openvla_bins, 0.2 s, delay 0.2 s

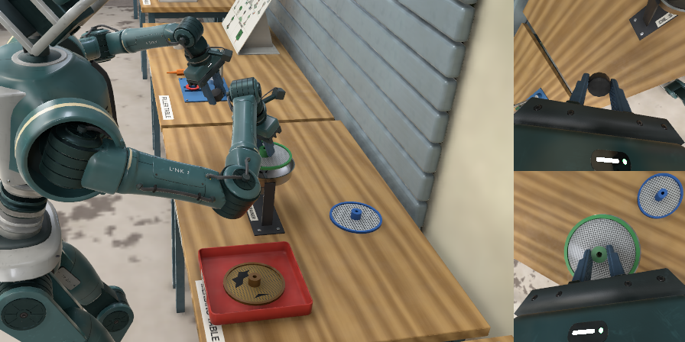R 20 -57 1559, 22 58 78, 79 37 -50, 26. L -111 -210 1705, 30 69 66, -54 69 -48, 37. Base. Camera 941, 6 -86 -52

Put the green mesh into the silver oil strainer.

128 132 130 128 127 128 0 128 128 128 128 128 128 61 128 128 128
